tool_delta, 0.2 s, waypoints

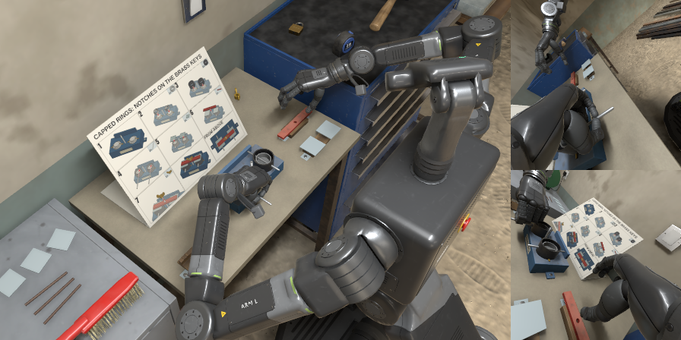R 122 1036 1053, -40 91 -6, -90 -41 -14, 68, tips 15 5 125, 24 88 126, 6 89 125, -10 40 66, -22 39 60. L 17 1106 783, 11 98 15, -63 19 -76, 0, tips 17 -36 106, 19 -52 108, 7 -44 68, -10 -41 60, -22 -41 54. Base. Camera 1157, 0 78 62, 100 0 0

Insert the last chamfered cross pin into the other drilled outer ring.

R500500500500500500499t500500500i500500500m501500500r500499499l501500499 L487500501500500500501t500497499i501503498m500500500r500500500l501501499 B500500500
